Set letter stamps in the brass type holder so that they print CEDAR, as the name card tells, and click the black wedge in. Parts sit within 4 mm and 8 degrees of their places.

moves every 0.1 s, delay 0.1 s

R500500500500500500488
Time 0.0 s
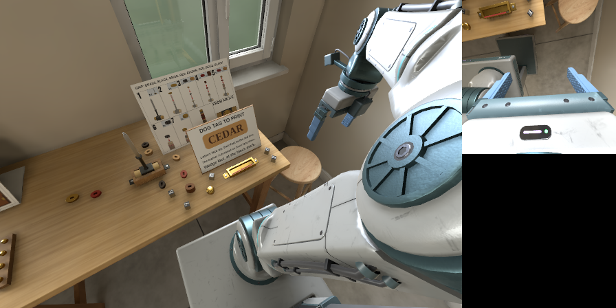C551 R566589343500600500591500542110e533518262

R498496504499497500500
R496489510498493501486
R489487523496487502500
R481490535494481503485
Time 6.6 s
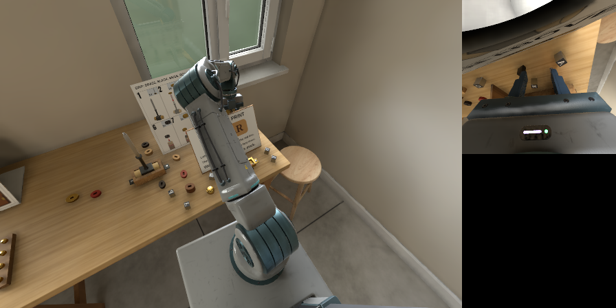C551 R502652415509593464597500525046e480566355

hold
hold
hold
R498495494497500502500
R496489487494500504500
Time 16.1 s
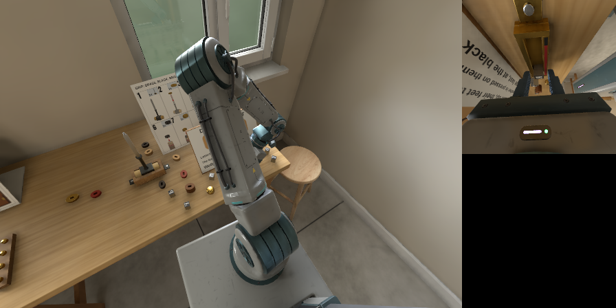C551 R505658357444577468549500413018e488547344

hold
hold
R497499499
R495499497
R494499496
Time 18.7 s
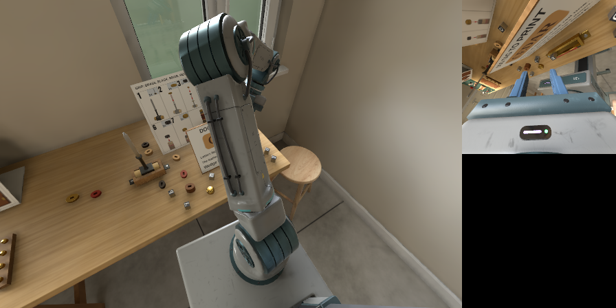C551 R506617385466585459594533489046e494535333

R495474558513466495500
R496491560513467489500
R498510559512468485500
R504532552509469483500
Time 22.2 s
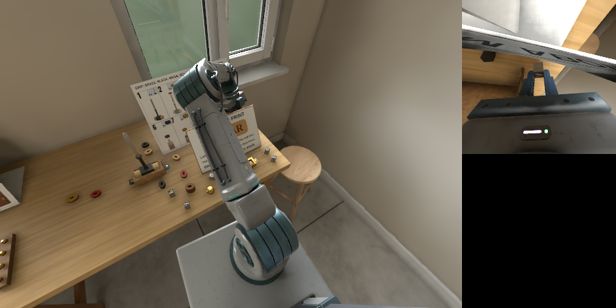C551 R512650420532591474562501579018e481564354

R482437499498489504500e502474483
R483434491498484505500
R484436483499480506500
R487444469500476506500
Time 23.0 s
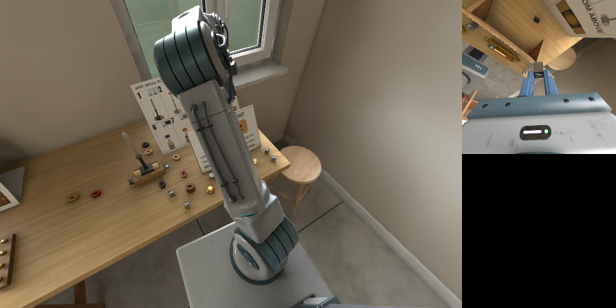C551 R503608400531595492510505599018e490528316

R507524439504477498500
R506536444504478497500
R505543448503479496500
R505550454503480495500
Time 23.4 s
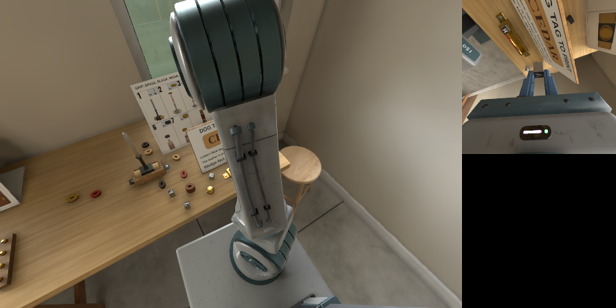C551 R505619376534594508477500597018e504518297

R504554460503482495500
R504554470501486496500e479504503
R504550480500489497500
R504539489500493498500
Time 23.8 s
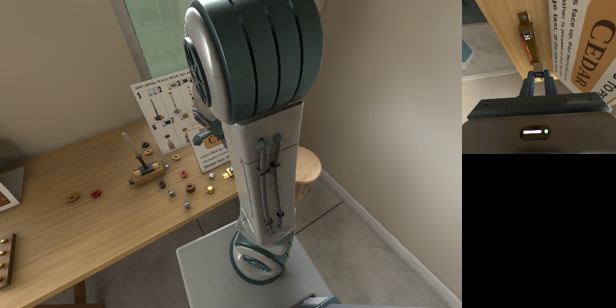C551 R507640361537591519455499589018e498519297

R504527495500496499500
R503513498
R501505500
hold
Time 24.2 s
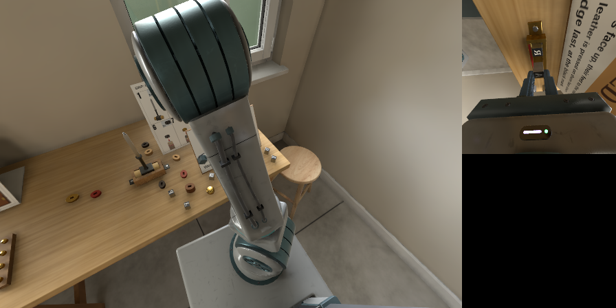C551 R509650359537591521450500587018e491522300

hold
hold
hold
R499505499
R498510499
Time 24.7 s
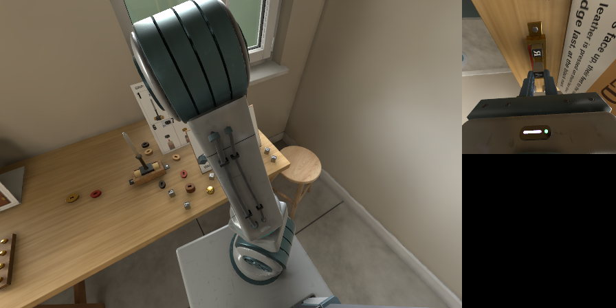C551 R508651359537591521450500587018e490522301

R498513499
R498513500500499500500
R499511499
R498508499
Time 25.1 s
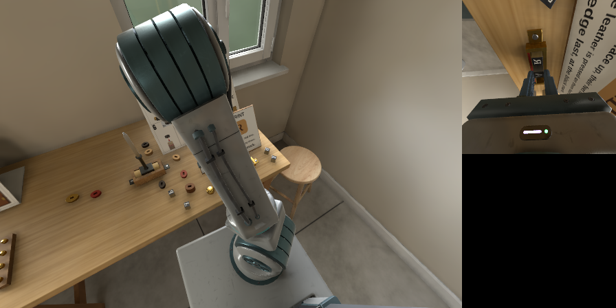C551 R508656359537590521450500586018e484525304

R498506499
R498506499
hold
hold
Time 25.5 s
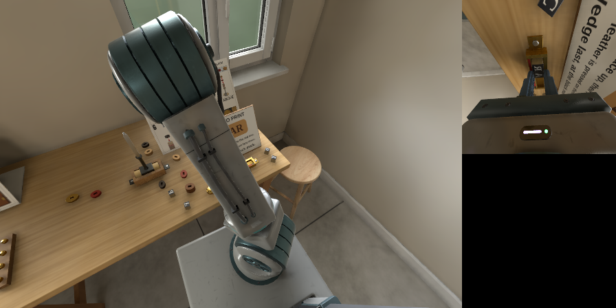C551 R507658359537590521450500587018e482527305

hold
R500501500500500500516
hold
hold
hold
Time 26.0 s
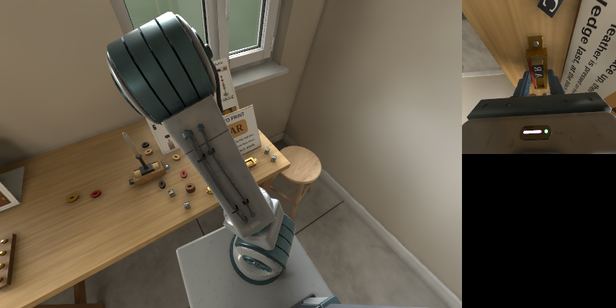C551 R507658359537590521450500586034e482527305

hold
hold
R500489500501502501500
R500478501502506502505
R502471505504517506500
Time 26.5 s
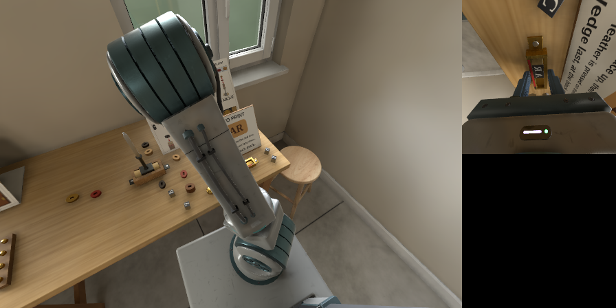C551 R507656358537591521451499587034e487524302

R505473510506528509500
R510479515507534511500
R514485516506536512504
R516489517505536512500e508500509
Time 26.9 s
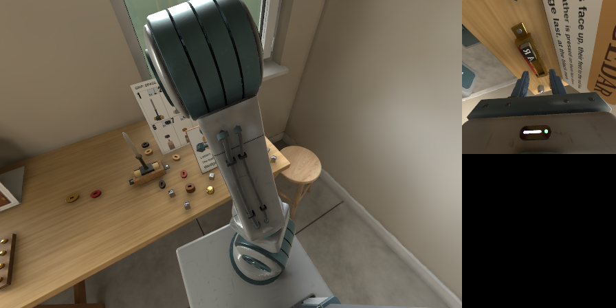C551 R510646363532593516489487599043e497520301

R517491517504536511500
R518494517503536509500
R520496517502537509503
R520497517502537508500
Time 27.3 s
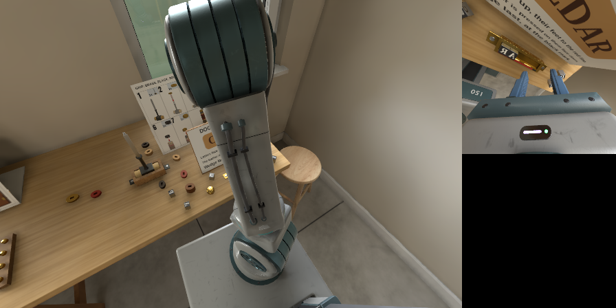C551 R517643370524597506541484590046e498522307

R520497516502537508500
R521499515501537507500
R522501515500538506500
R521503514499538506500
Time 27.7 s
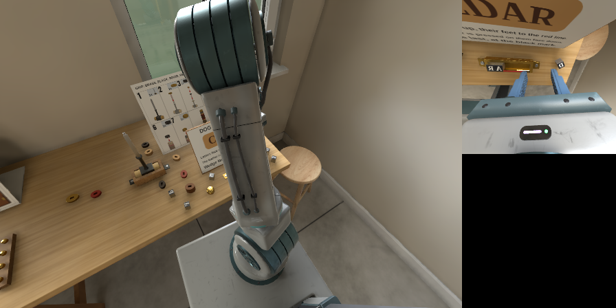C551 R525642377514599498582489556046e498525316

R521505513498537506500e498516531
R521507512496537506500
R521509511494537505500
R520512510493536504500
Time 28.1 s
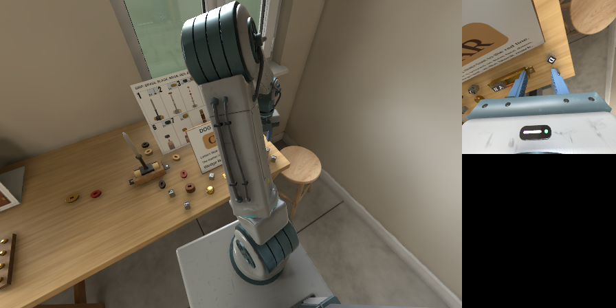C551 R534644382502599489600498506046e498532330

R518514508493534503500
R512515505495528502500
R507514502497520501500
R503508500498510500500
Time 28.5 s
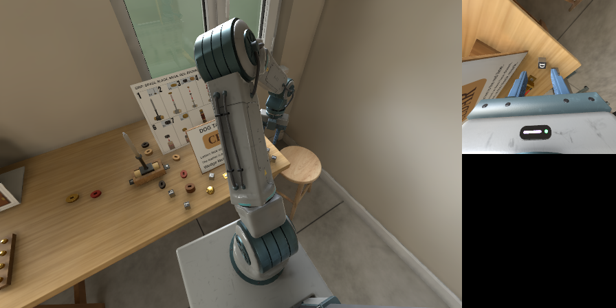C551 R540650384492598482593501463046e500540341

R501503501
hold
hold
R501508498501500500493
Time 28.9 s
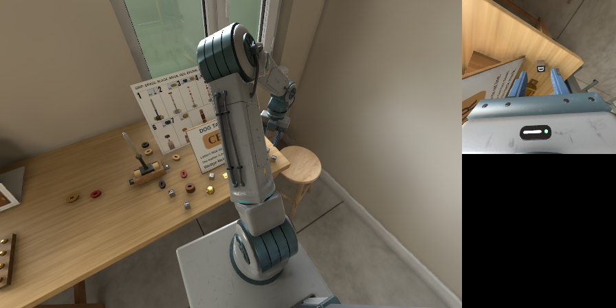C551 R540651385491598481591500458046e500541342

R502515497500500500490
R502518497500500500500e499509509
R501515498e498508508
R500514497
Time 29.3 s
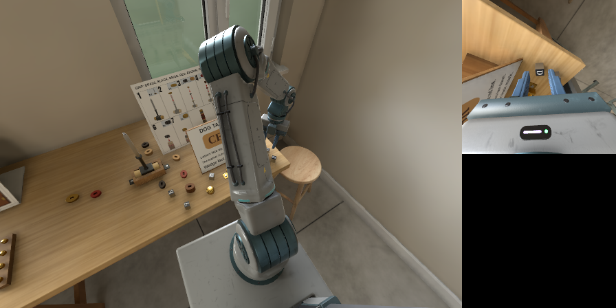C551 R541657384491598481590500457036e499544345

R500512497
hold
R500502500500500500497
R500500500500500500497
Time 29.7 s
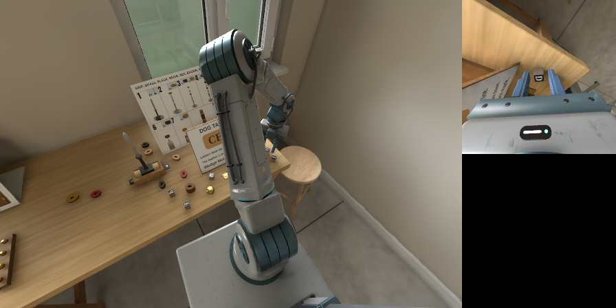C551 R541661383491598481590500457036e500545346

R500500500500500500467
hold
hold
hold
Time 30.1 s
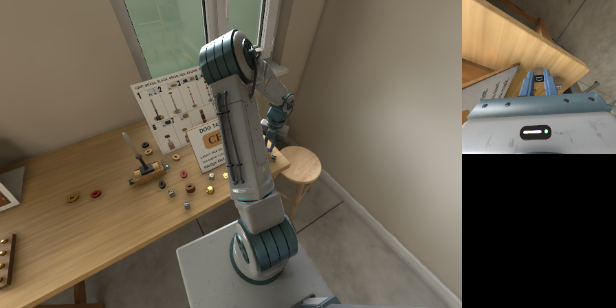C551 R541661383491598481590500457018e500545346

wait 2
R500487500
R497475499500501501500
R483465495501505506500
R467466488500509512500
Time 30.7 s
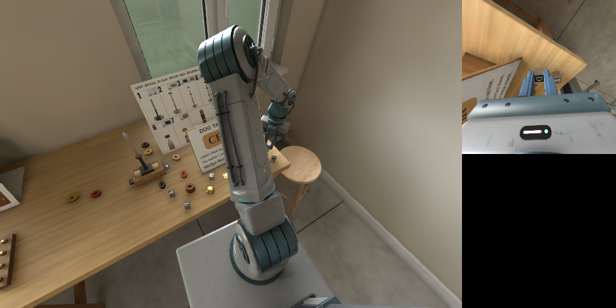C551 R539653382488598482589503455018e500540341

R452476476500518511500
R445490464499526507500e488475458
R448499458497531498500e480478453
R459503459495531491500e479482454
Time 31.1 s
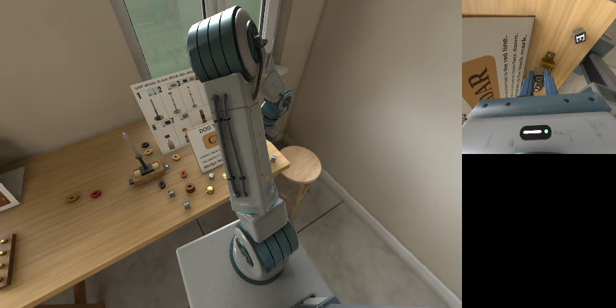C551 R519646370475596488570509429018e496529324

R475508470496524490500e482490469
R486512482498515493500
R495510492499508497500
hold
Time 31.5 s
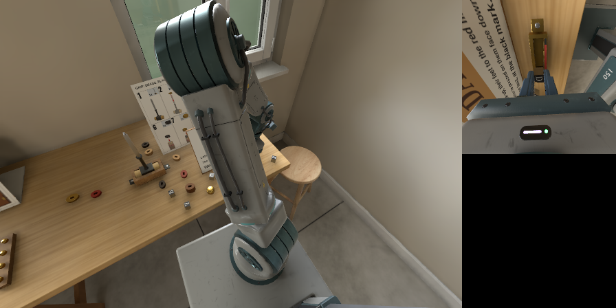C551 R511650361483598490550500414018e491527316

R500500500
hold
hold
hold
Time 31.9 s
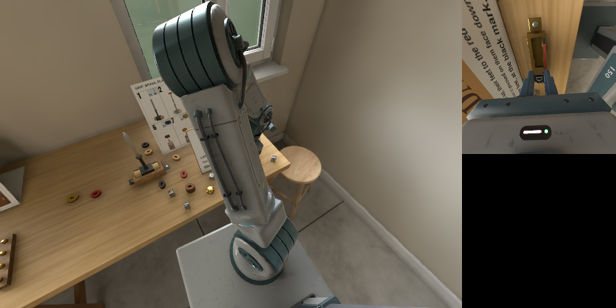C551 R511650361482598490550500413018e491527316

R502505501
R503511502
R503514501
R500513500
R499511499
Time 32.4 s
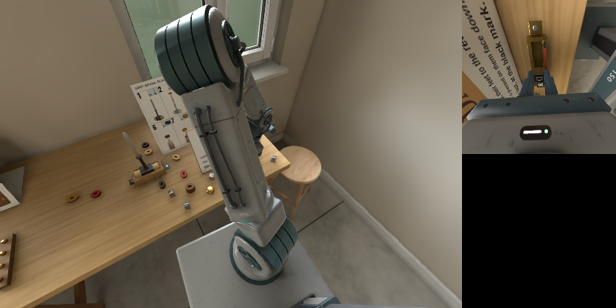C551 R512655361482598490550500413018e490530321

R498509500
R498507499
R498506499
hold
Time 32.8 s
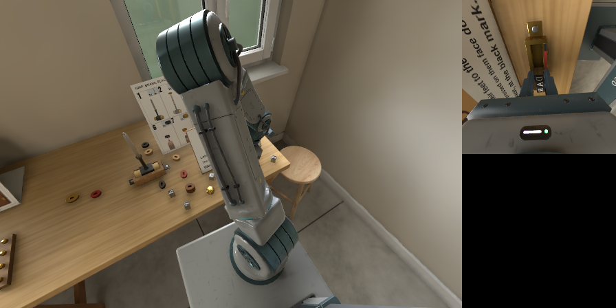C551 R511658361482598490550500413018e489531323

hold
R500501500
hold
R499501500500500500516
hold
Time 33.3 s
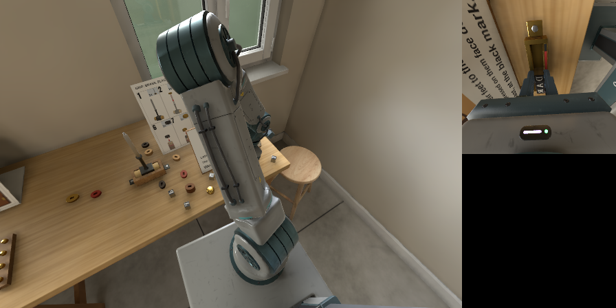C551 R511659361482598490550500413018e489532324

hold
hold
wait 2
R501488501500499500500
R504477503501496500507
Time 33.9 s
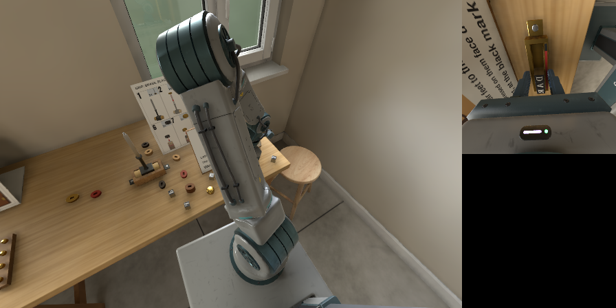C551 R511659361482598490550500413034e489531322

R515477513504484501500
R528486523508472502505
R544495529510465500500e522502517
R554498525511465497500e522504519
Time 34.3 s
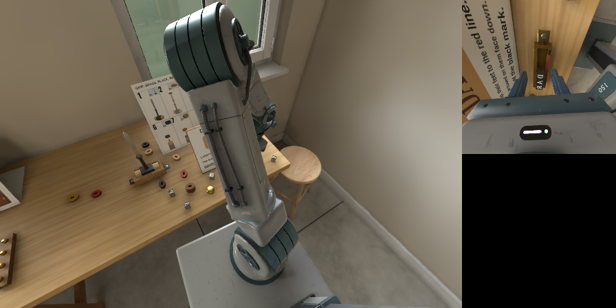C551 R518651367483598493571507430046e497529323

R558497516509472492500
R556495508507479489500
R542499502504486490500
R526506500502492493500
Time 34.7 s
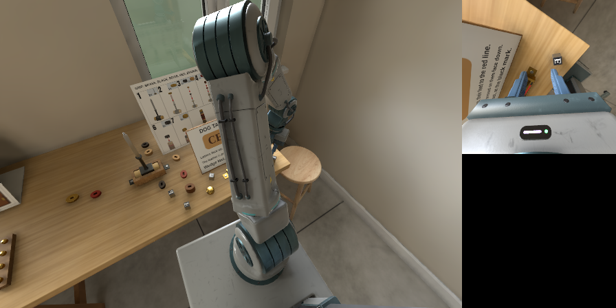C551 R541650373495600499592504462046e503529327

R511508500501496496500
hold
R500500499500500499500
hold
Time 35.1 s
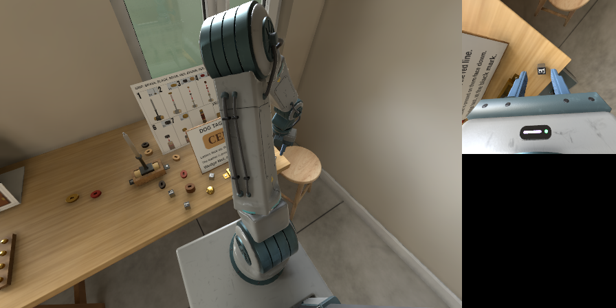C551 R545652373500600500594500467046e503530328

R500500500
R500501500500500500493
R502508499
R503514497500500500490
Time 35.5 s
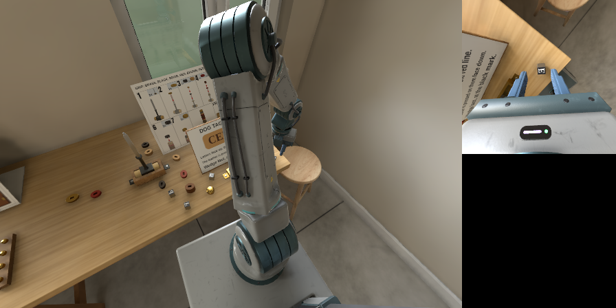C551 R546653373500600500594500467046e504530329

R503517497
R502515498
R501513499500500500493
R500511500
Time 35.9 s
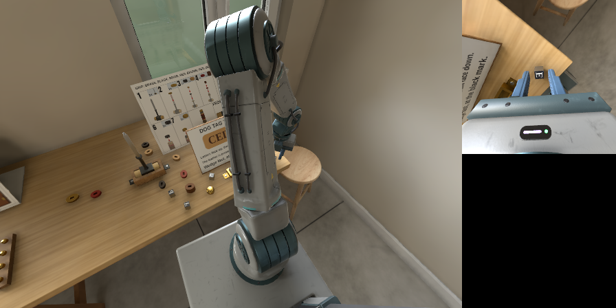C551 R547659372500600500594500467034e505533333

R499507500
R500503500
hold
hold
R500500500500500500466
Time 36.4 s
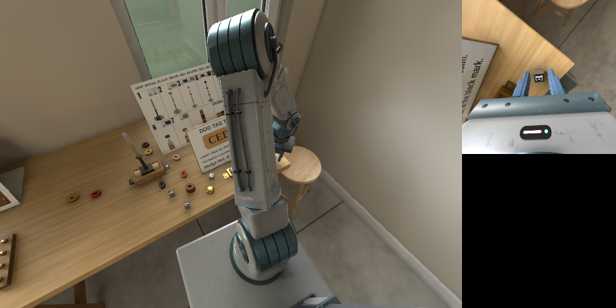C551 R547661372500600500594500467034e505533335

hold
hold
hold
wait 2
R500488500
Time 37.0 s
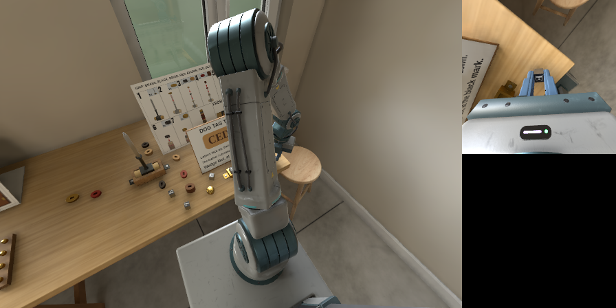C551 R547661372500600500594500467018e506533334

R497476500500501500500
R485466500501508504500e491484471
R469466499501515508500e491483466
R452479496499524509500e485488472
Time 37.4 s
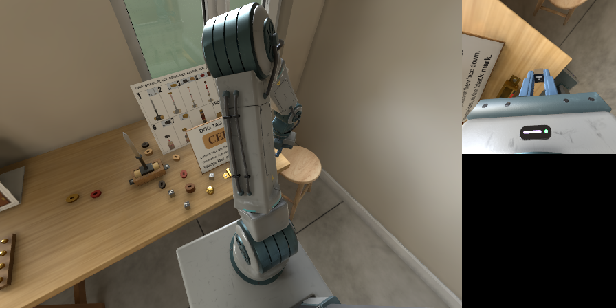C551 R543651372497600501592503460018e503528324

R443494491496530507500
R447502486495533500500
R458501482496533493500
R472504483498526492500
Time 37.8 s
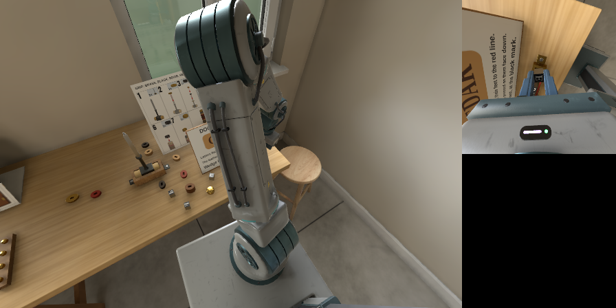C551 R522648368493600500567505426018e492526314

R484510488500518494500
R494510495
R498504498500503499500
hold
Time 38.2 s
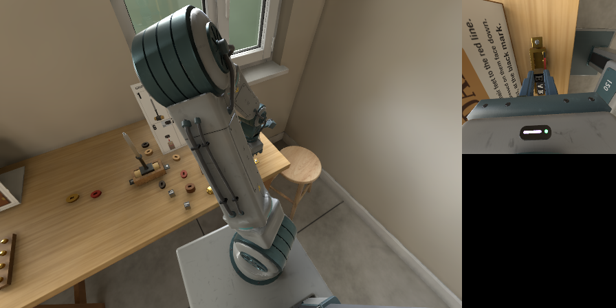C551 R516651364500600500550500413018e486527312

hold
R500505500
R500511500
R500514500
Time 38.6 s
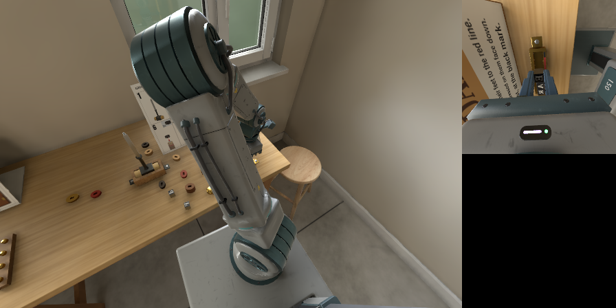C551 R516652364501600500550500413018e485528314

R499513500
R499510499
R498508499e496505505
R498507499e496504504
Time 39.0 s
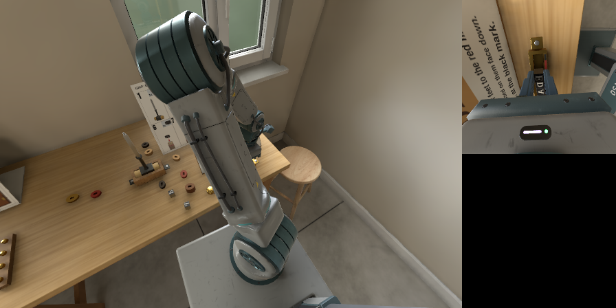C551 R516657363501600500550499413018e484530317

R498506499e498503504
Re500501502
hold
hold
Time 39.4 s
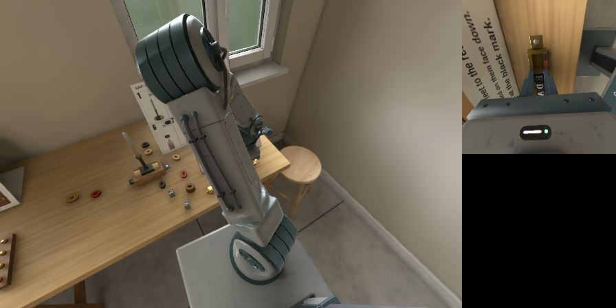C551 R515659363501600500550500413018e484531318

R500500500500500500516
hold
hold
hold
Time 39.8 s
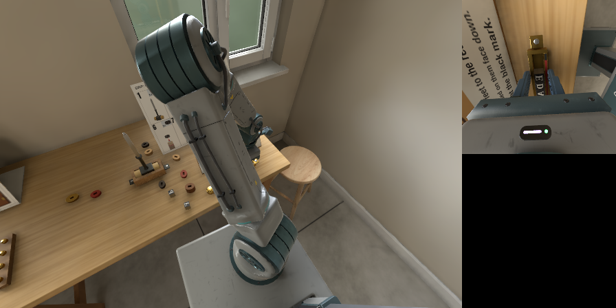C551 R515659363501600500550500413034e484531318

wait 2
R500488501500497500500
R499477502500492500505
R496472504500480501500
R493477505499468502506
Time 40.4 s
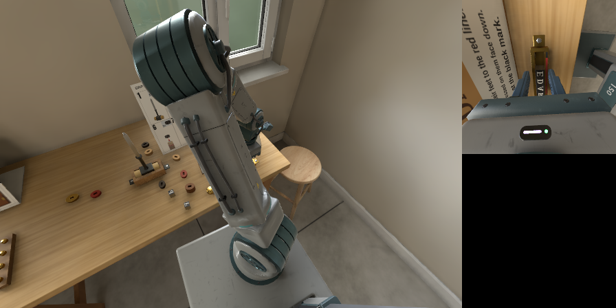C551 R514652364500600500561500420039e486527312

R490483505498461503500
R488489503499459503500e514493495
R486492501499459502500
R484494499500459502503
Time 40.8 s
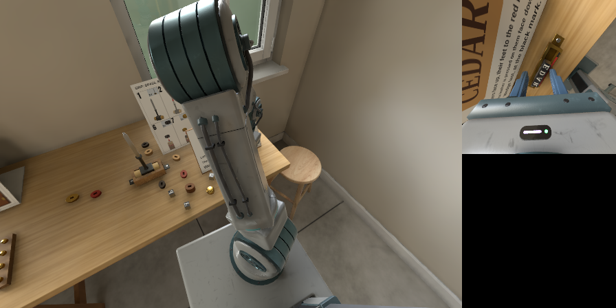C551 R510646365497600497594502465041e493524309

R481494496500459501500
R479493492501459500500
R475492489501459498500
R474493486500460498500
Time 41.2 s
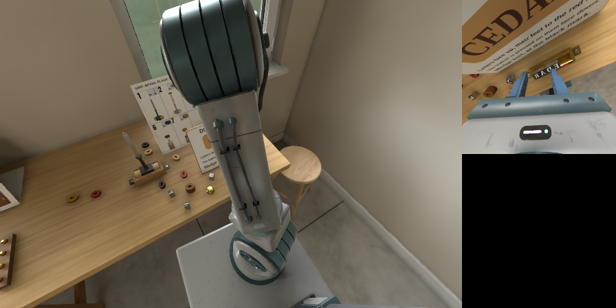C551 R501644363499600497597502523044e497521304

R473496485500460497500
R474499484500460496500
R474502483499459496500
R475506484498460497500
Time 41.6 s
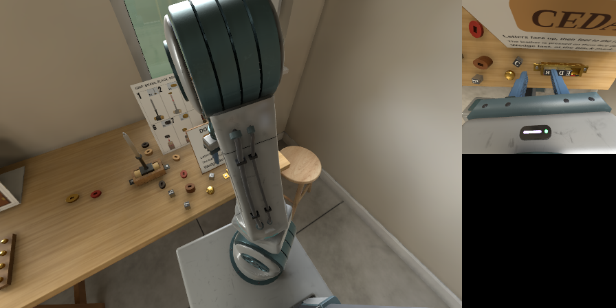C551 R490643356506600497569498572044e499519299

R476512486498460498500
R479516487498462498500e484505502
R485518490498469499500
R492518494498478499500
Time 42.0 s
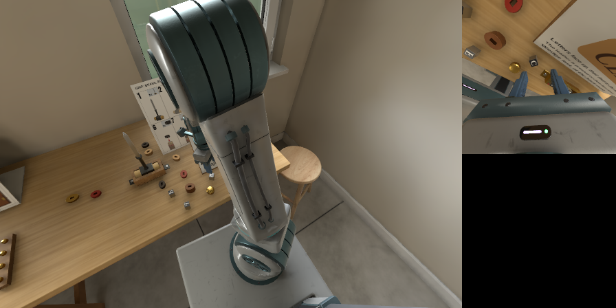C551 R482649351510599499523499597044e494521299

R497511497499489500500
R499504499
hold
hold
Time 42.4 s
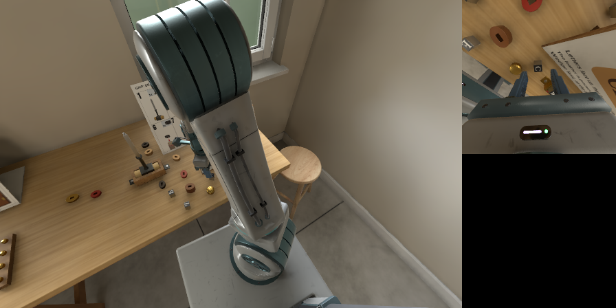C551 R481652350510599499514500599044e491522301

R499508500500500500491
R498515499500500500488
R499518499
R500515499
